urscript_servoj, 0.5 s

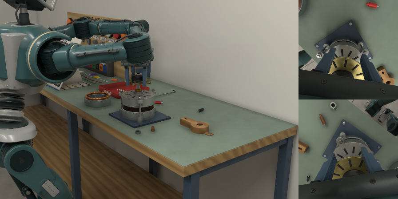R joints 107 58 -96 119 102 -95 15, 382 -234 1016, -2 -3 -100, -73 69 0, 57. L joints 100 -16 -90 53 97 -94 -66, 469 -146 1018, 3 2 -100, 71 -71 1, 56. Torso joints 380. Base. Camera -466 -1493 1412, 56 77 -29, 81 -59 0
servoj([1.8655, 1.0107, -1.6789, 2.0819, 1.7816, -1.6544, 0.2533]) # right
rq_move(124) # right
servoj([1.7417, -0.2813, -1.5705, 0.9247, 1.6949, -1.6391, -1.1446]) # left
rq_move(124) # left
set_torso([0.380])
set_base([0.000, 0.000, 0.0000])

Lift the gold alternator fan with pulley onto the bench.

servoj([1.9141, 0.8831, -1.6240, 2.0825, 1.8567, -1.6500, 0.3923]) # right
servoj([1.7871, -0.1209, -1.5297, 1.1640, 1.7531, -1.6616, -1.0594]) # left
rq_move(126) # left
set_base([0.000, 0.000, 0.0001])
